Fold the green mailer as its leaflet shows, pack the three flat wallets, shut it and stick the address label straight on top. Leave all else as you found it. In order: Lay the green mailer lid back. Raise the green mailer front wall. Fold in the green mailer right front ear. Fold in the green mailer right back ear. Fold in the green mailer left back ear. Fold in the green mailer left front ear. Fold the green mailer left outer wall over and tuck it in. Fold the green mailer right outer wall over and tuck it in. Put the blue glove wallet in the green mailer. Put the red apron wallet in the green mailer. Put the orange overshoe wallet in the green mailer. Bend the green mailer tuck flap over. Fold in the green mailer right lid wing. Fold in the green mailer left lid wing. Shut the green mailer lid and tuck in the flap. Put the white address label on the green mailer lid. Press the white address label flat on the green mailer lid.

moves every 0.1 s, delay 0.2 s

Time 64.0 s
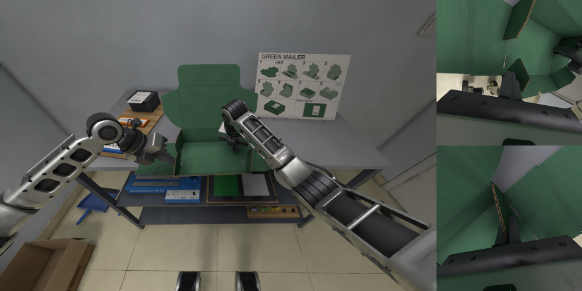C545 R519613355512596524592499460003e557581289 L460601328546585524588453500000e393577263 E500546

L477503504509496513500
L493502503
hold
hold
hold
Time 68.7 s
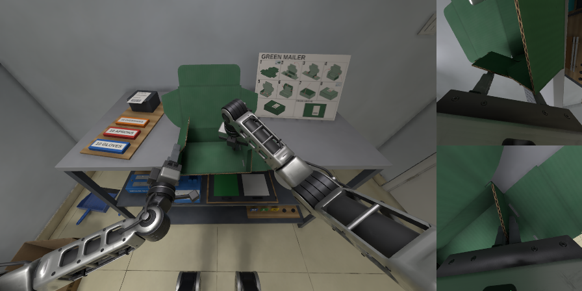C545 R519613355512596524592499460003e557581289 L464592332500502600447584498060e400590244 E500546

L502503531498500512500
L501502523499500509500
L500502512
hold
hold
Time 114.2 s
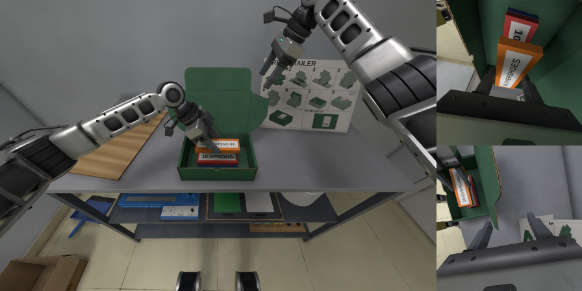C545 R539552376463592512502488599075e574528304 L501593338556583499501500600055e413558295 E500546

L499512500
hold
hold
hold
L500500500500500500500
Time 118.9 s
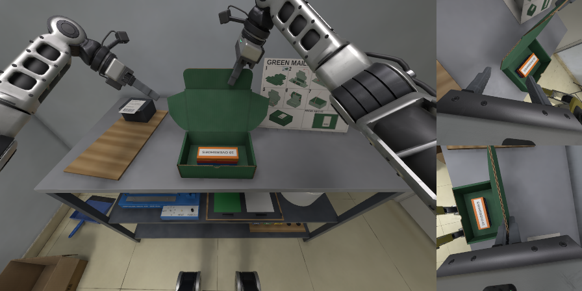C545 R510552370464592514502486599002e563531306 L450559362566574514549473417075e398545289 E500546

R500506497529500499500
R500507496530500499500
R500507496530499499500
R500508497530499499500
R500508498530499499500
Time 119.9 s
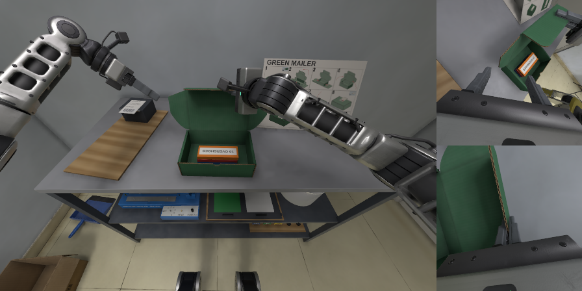C545 R511555367466528590501405530002e592560291 L450559362566574514549473417075e398546289 E500546

R499508501528498499500e488546470
R500508501525499499500e478549467
R500507500521500499500e475541470
R500507500514500499500e476530476
R501505501500501499500e493508493
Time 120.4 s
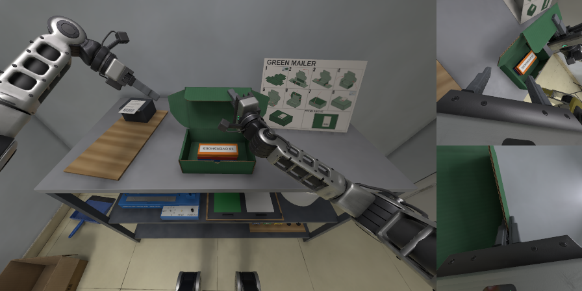C545 R510558367465478591500403476003e587583276 L450559362566574514549473417075e398545289 E500546

R501502500487501500500
R501501500481501500500
R501500500477500500500
R500500500473500500500
R500500500471500500500
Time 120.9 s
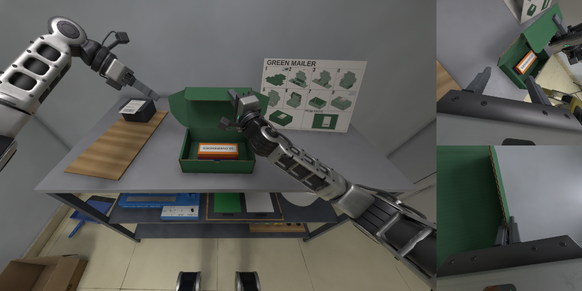C545 R510557367465489593500401488003e586584276 L450559362566574514549473417075e398546289 E500546

R500500500469500500500
R500500501468500500500
R500501500469500500500
R500503499480500500500
R500505499
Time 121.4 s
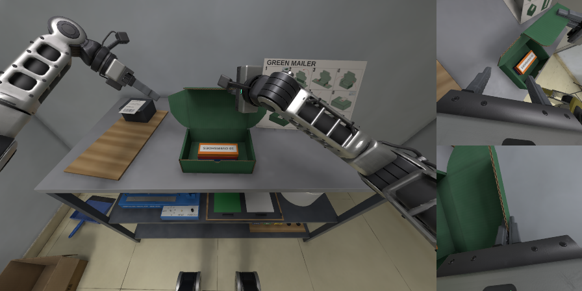C545 R510554367465539585501409542003e589565290 L450559362566574514549473417075e398546289 E500546

hold
R500506500497500499500
hold
hold
R500500500500500500500
hold
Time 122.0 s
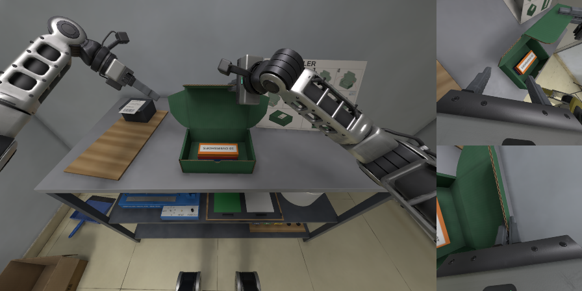C545 R510553366465548580501414551003e587560294 L450559362566574514549473417075e398545289 E500546

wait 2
R500501501500500500540
R500501501500500500540
R500500500500500500540
R500500500500500500532
hold
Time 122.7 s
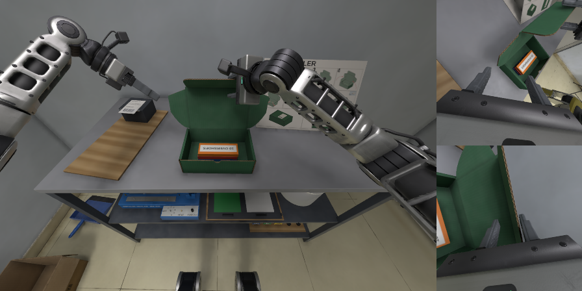C545 R510553367465548580501414552042e587560294 L450559362566574514549473417075e398545289 E500546

R500500500
hold
R513502499497500500500
R530504499496500500500
R545504499496500500500
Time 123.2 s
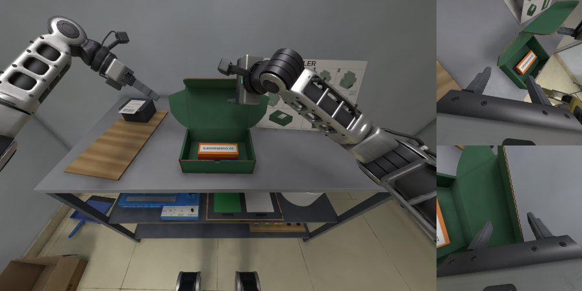C545 R511553366465549580501415552075e587560294 L450559362566574514549473417075e398545289 E500546

R553501499496500500500
R551499498492502502500
R543498496487503506500
R534497494482505510500
R528496493478508513500
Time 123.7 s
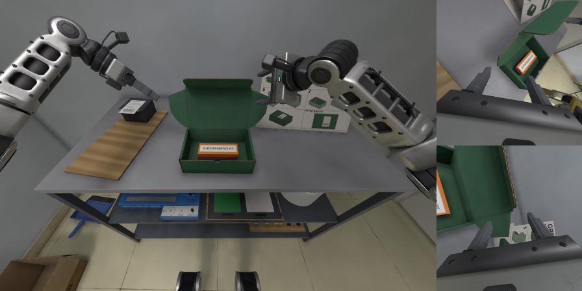C545 R536554365465557574504422562075e603557284 L450559362566574514549473417075e398546289 E500546

R524496492475509515500
R523497491475509515500
R520499492475509515500
R516501494475509515500
R508505497475508515500
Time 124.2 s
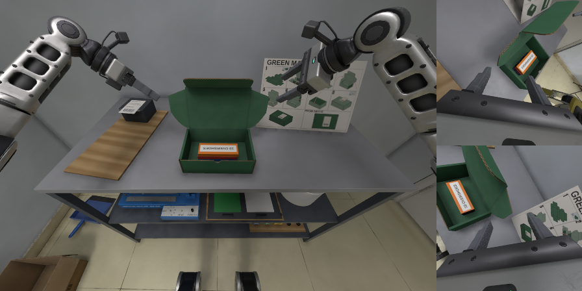C545 R551552361456574551532460586075e607552282 L450559362566574514549473417075e398545289 E500546

R499510500475508515500
R493513501475509515500
R491514502476509515500
R493510502483506510500
hold
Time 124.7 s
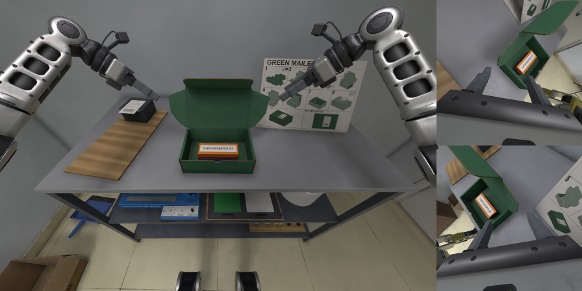C545 R552557360440576522550515585075e603550287 L450559362566574514549473417075e398545289 E500546

R500501500499501500500
hold
R500501500
R493507504502500500500 L507508504501500500500
R484517509504500500500 L516518509503501500500
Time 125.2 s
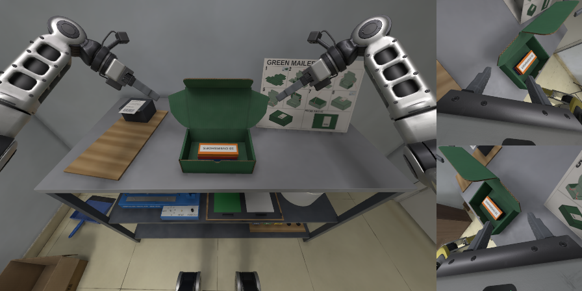C545 R551559360436575517553527581075e600551289 L450559362566574514549473417075e398546289 E500546

R479524512504500500500 L521524512504501500500
R478525513505500500500 L522524513505500500500
R478524513505500500500 L522524512505500500500
R478524512505500500500 L522523512505500500500
R485517508 L515517509
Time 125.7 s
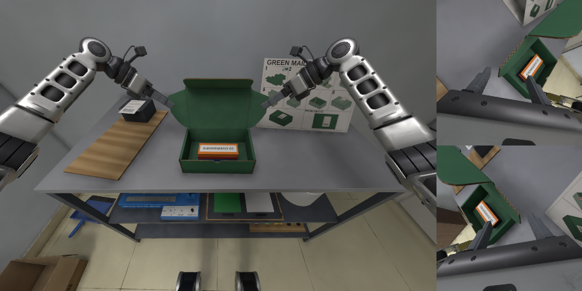C545 R541569366436573522552521582075e596556290 L459569368566573519548478415075e402550291 E500546

R495507503
L501501500501500500500
R500499500
R500499500500500500460 L500500500500500500460
R499499498500500500460 L501499498500500500460
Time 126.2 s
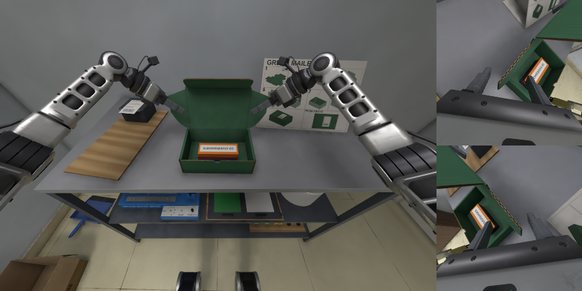C545 R536575369436573525553518583075e592560291 L464575370566572522548482414075e406554293 E500546

R497499496500500500460 L502498495500500500460
R496499494500500500463 L503499494500500500464
R496499494 L504499494
R500501496 L500501496
R499501497500501500500 L501501497
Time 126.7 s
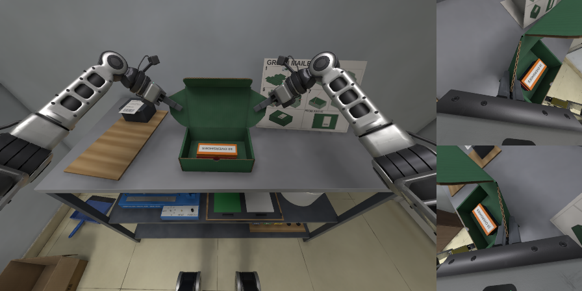C545 R535574367436572525552518583002e593560290 L466574369566572522548482414003e405554292 E500546

R497500497500509498500 L502501497500491502500
R495500496501521495500 L504500495500479505500
R494500495501528494500 L506500494501472506500
R493500495501530494500 L507501494501470506500
R493501495502530494500 L507501494501470506500
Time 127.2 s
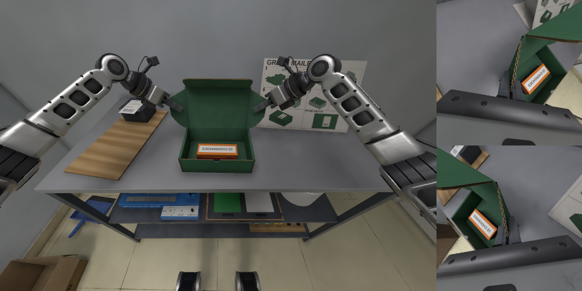C545 R534574365446575539570514570003e596562287 L467574366557574536566485426003e401555288 E500546

R493502494503530494500 L507501494502471505500
R493502494504529495500 L507502493503471505500
R493503494506529496500 L507502493505471504500
R494504491510526497500 L506504490509474502500e515507508
R495506487515522498500 L504506486514478501500e510512502
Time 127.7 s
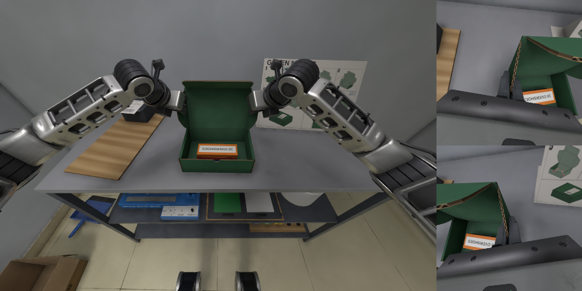C545 R530573361484575565598503521003e593564288 L470574363520574564596497474003e401555289 E500546

R497509481521515499500e499518489 L503508480520485500500e503519492
R499511476526509499500e508521480 L501511475525491499500e495525483
R500514474528505499500e512523474 L500513473528496499500e491527477
R500515474529502499500e512522471 L499515474529498499500e491527474
R501516475530500498500e512520470 L498516476529500500500e492525473
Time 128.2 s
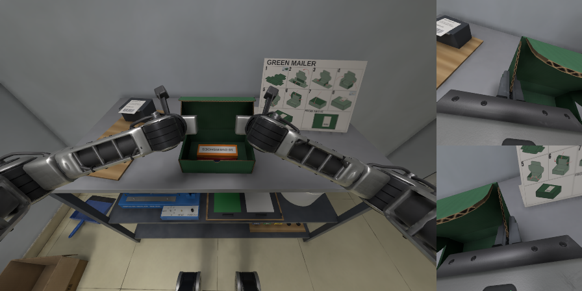C545 R528577352507543590600502491003e590573284 L472577353498543590600498503003e405564286 E500546

R501517477530498497500e509517473 L498517477529502501500e494522475
R501512484521498497500 L499512483521502501500
R501505493509500498500 L500505492509500500500
R500501499 L500501498
L500501500500500500500
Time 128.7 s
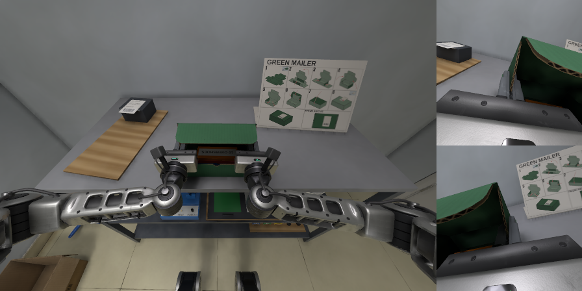C545 R528584340505497600600502495003e596582270 L471584342500497600600498500003e401576274 E500546

hold
R500500500500501499540
R500500502500501499540
R500500503500500500540
R502500494500500500528
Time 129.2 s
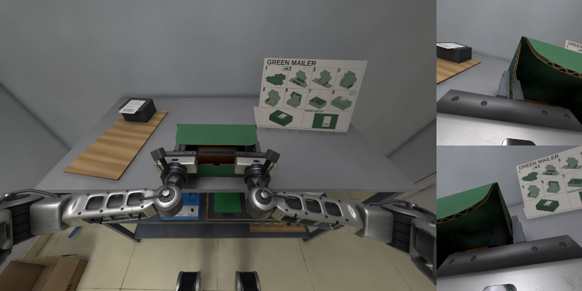C545 R528584340506497600600502494029e595582270 L471584342500497600600498500003e401576273 E500546

R504499480
R506499466
R508498458e512501482
R516497465499498499500e522491483
R526495479497495497500e536476482
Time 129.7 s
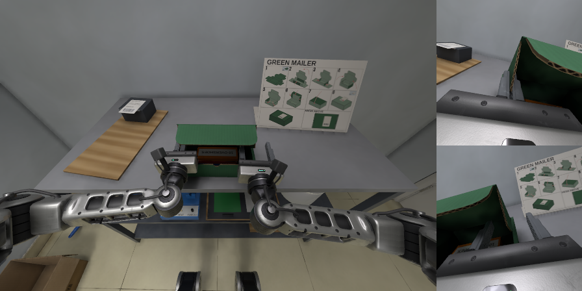C545 R530584330506497600600502494070e598583266 L471584342500497600600498500003e401576273 E500546

R529493498494490495500
R526488516491485492500
R517485527488481490500
R508484530486478489500
R502484527486479489500
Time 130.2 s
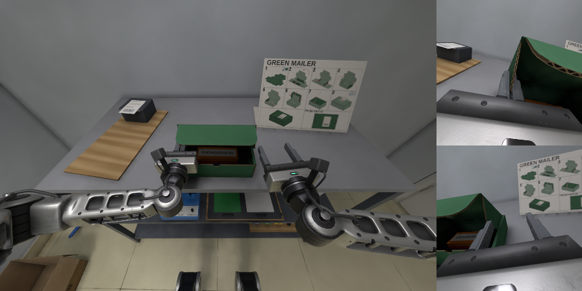C545 R543580327487509599599492514070e617566257 L471584342500497600600498500003e401576273 E500546

R500485521488482491500
R499487517489484492500
R498488510490485492500
R495488502491485493500e502476503
R494488498491486493500
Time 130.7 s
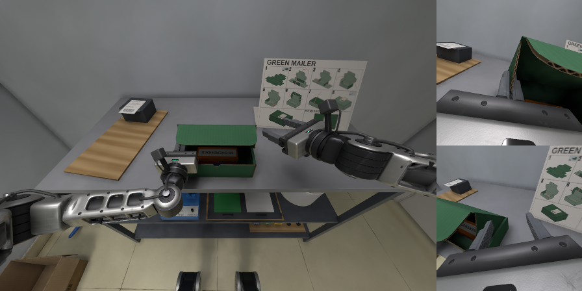C545 R544571340459536584585482549070e626543254 L471584342500497600600498500003e401576273 E500546

R493487498490486493500
R491488497490485493500
R491487496490485492500
R490487494489484491500
R486484493487480490500
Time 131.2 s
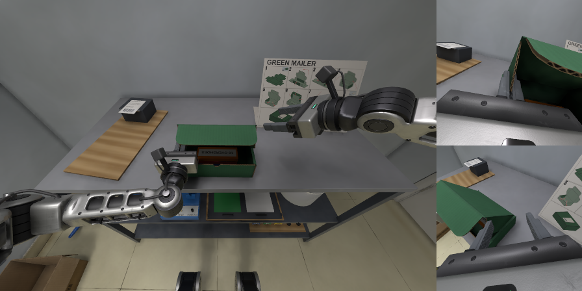C545 R540564339445555563566483573070e626532257 L471584342500497600600498500003e401576273 E500546

R478485491486477489500
R465489489486477489500
R455496488487479490500
R449500487488480490500
R450503488489482491500
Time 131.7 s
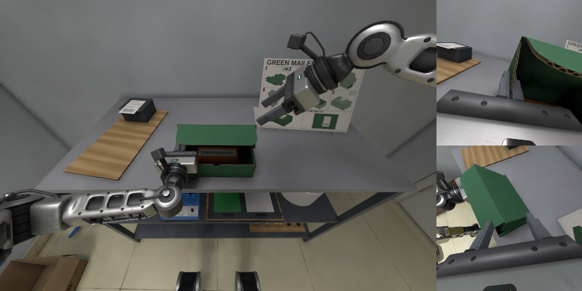C545 R527557335441577523530494595070e617525274 L471584342500497600600498500003e401576273 E500546

R455506490490486492500
R464511493493490494500
R474516497
R482519500
R484519501e490505506
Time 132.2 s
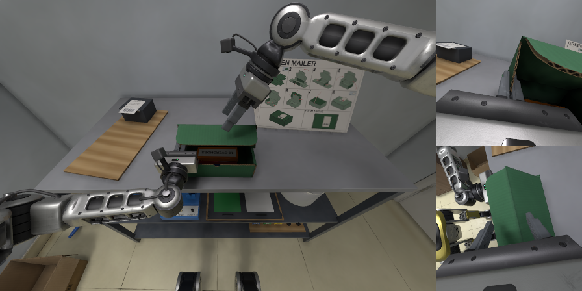C545 R504561330451587494503509600070e594521296 L471584342500497600600498500003e401576273 E500546

R487516501e491503505
R493508500
R499502500
hold
hold
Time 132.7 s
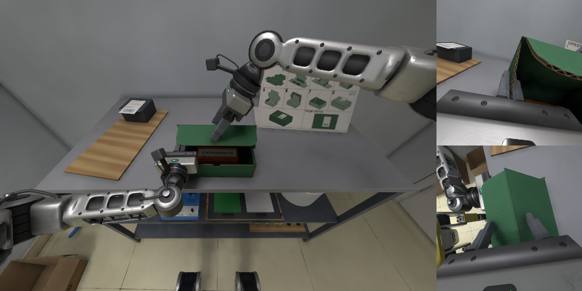C545 R497568330451587494503509600070e588524299 L471585342500497600600498500003e401576273 E500546

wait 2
Le501510491
Le503519480
Le505523475
Le507522474
L500500499e509522474
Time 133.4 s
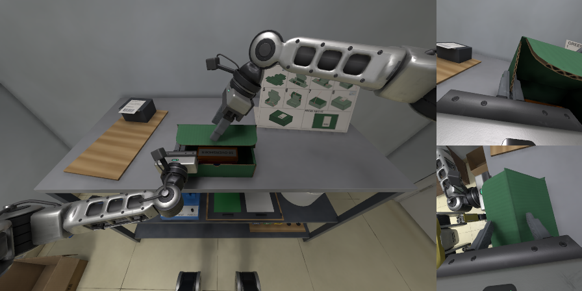C545 R497568330450587494503509600070e588524299 L471584342500497600600498500003e402580269 E500546

Le511521473
Le514521472
Le517520471
Le519519471
Le522518472
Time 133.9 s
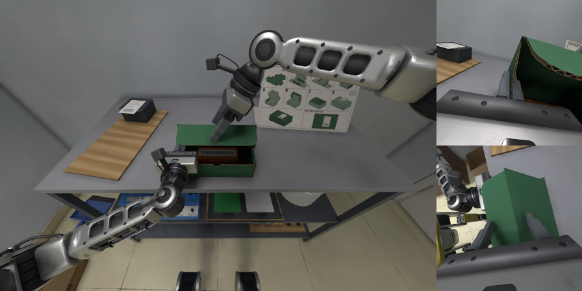C545 R497568330450587494503509600070e588524299 L471584342500497600600498500003e407592255 E500546

Le525517472
Le527515472
Le530513472
Le533510473
Le535508474
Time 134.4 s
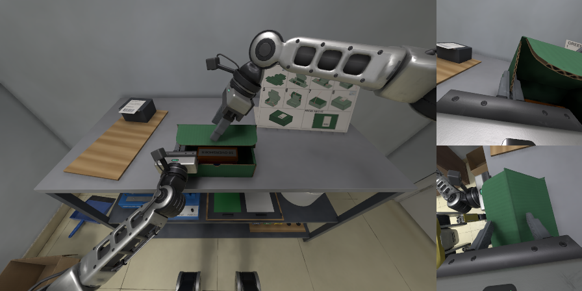C545 R497568330450587494503509600070e588524299 L471584342500497600600498500003e419602239 E500546

Le536506476
L500500500500500500531e536504479
L500500501e525501488
L499499502
L498499492
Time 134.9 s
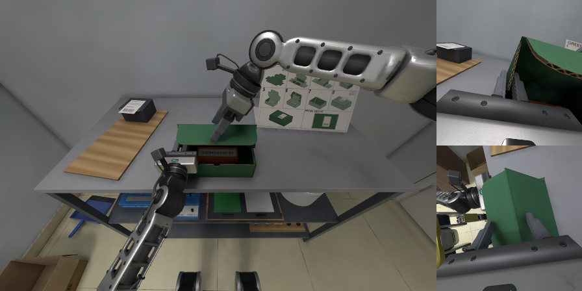C545 R497568330450587494503509600070e588524299 L471584342500497600600498500028e438606226 E500546

L497499476e486497482
L496499462e470493476
L494498457e461488474
L483495466500501500500
L469490480499502501500
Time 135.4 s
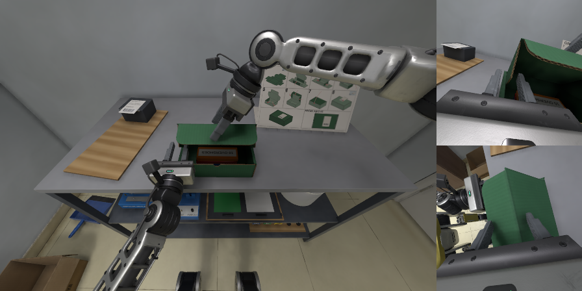C545 R497568330450587494503509600070e588524299 L469584330500497600600498500034e434604218 E500546

L464488499497506503500
L467487515494511506500
L479488528491515509500e422460553
L493491535489519512500
L498494536488520513500
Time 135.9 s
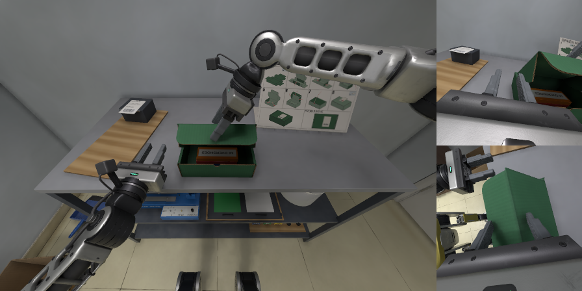C545 R497568330450587494503509600070e588524299 L454578327513504599599504487034e405593216 E500546

L497495533489518511500e463445548
L497496530490517510500e478454538
L500498526490516509500e488463533
L501499523490515509500e495472529
L502500521491515509500e500478528
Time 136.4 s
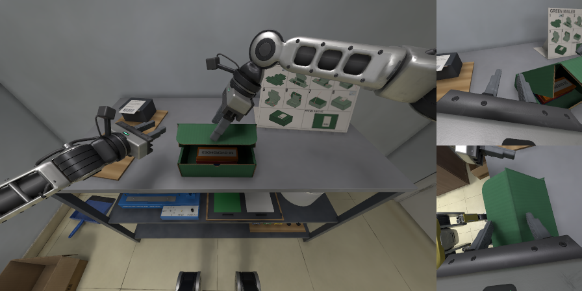C545 R497568330450587494504509600070e588524299 L452575346542529586586519452034e379565246 E500546

L503502521491516509500e504483530
L505504521490517510500
L508504522489518511500
L510505524488521512500
L511507526487523513500
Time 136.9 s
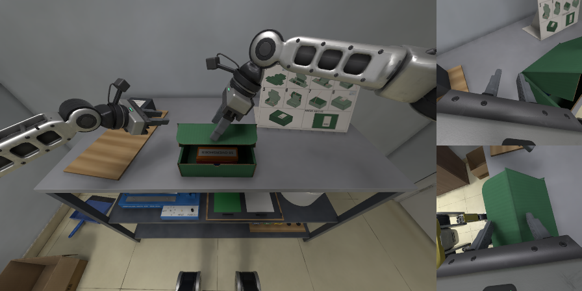C545 R497568330450587494504509600070e588524299 L454576358556552564564522426034e380554262 E500546

L513508525487523513500
L517510522488523513500
L529514516488521513500
L540518510489520513500
L545520505491516511500
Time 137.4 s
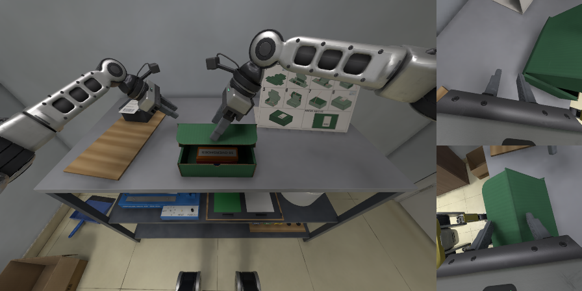C545 R497568330450587494504509600070e588524299 L462580371560577522521511403034e401551290 E500546

L545521502493511508500
L542522500496506505500
L539522498
L538522497
L537521497
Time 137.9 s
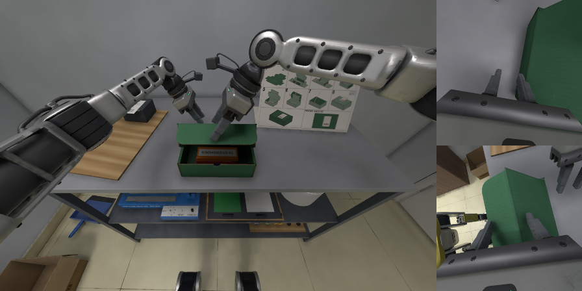C545 R497568330450587494503509600070e588524299 L486591372550587498497499400034e434545305 E500546

L525514498
L509505499
hold
hold
L499500493e485502499
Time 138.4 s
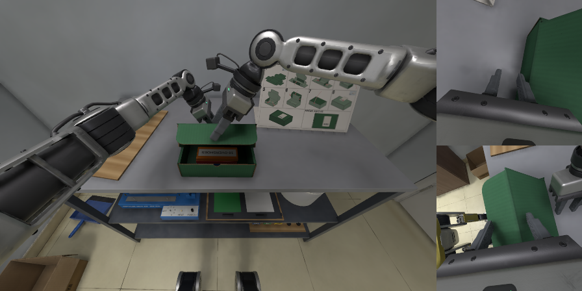C545 R497568330450587494503509600070e588524299 L499598371550587499498500400034e444548305 E500546

R500502500501500500500 L499500487500499500500
R500509502506499500500 L498501490
R500517503511499500500
R501520504513499499500
R501521505512500499500
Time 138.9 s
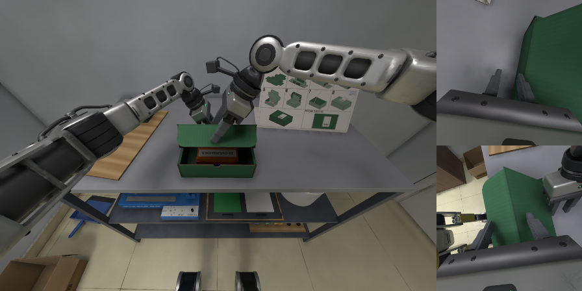C545 R497570330450587499503502600070e589525299 L499599368550587500499500400033e437550304 E500546

R501521506509500500500
R501520507507500500500
R500520505506500500500e500503500
R500521502505500500500e500503500
R500521498503500499500e501507500
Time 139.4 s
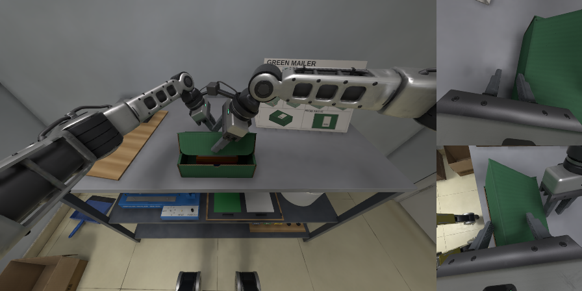C545 R497581333451586515502484599071e591528298 L499599368550587499499500400033e437550304 E500546

R501521496501500499500
R501515496
hold
hold
hold
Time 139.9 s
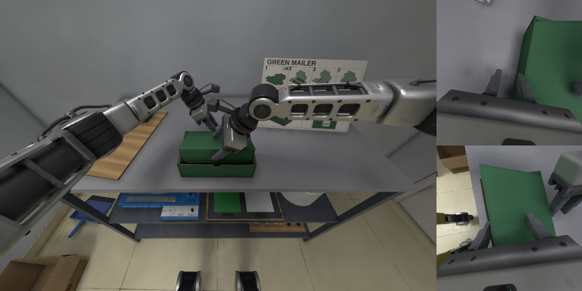C545 R497588332450585520501478598072e592530297 L499598368550587499499500400033e437550304 E500546

R500504496498501499523
R500506493497501499500
R500505492496500500500
R500505491493500500500
R500508494485500500500
R500510496479500500500
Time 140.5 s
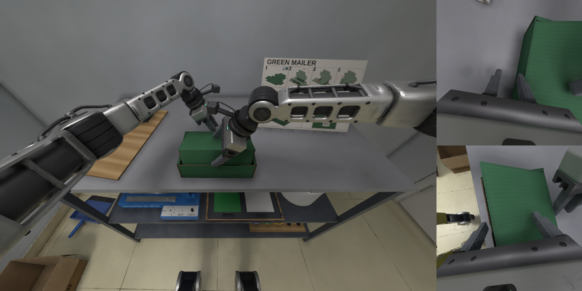C545 R497589330451585518502480598095e592531297 L499598367550587499499500400034e437550304 E500546

R500510498481500500500
R500508499488500500500
R500506499494500500500
hold
hold
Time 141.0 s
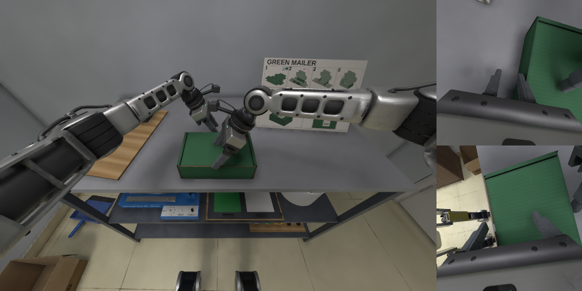C545 R497593328451587495502507600095e589535299 L499598367550587499499500400034e437550304 E500546

R500498499498500500460 L494483504500500500497
R500494499498500500460 L486467506501500500500
R499490499499500500460 L474467501505499501500
R499488500500500500460 L464475492509499503500
R500489502501500500460 L455481486512498504500
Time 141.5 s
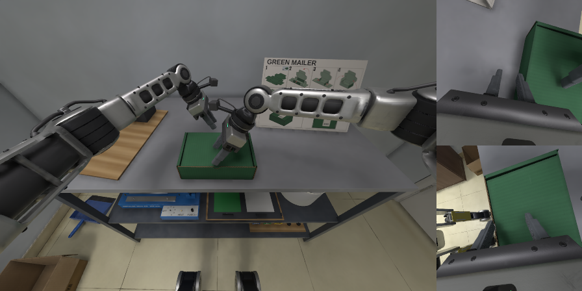C545 R497592328450587493502509600055e589535299 L496591369550587500499500400031e435547305 E500546

R503489505502500500500e502491499 L451484482514497505500e438498474
R506490510503500500500 L450486480515498505500e440494468
R508490513505500500500 L451487481515498505500e447494465
R509491514506500501500 L451489487515498505500
R509491515506500501500 L450491493516498505500
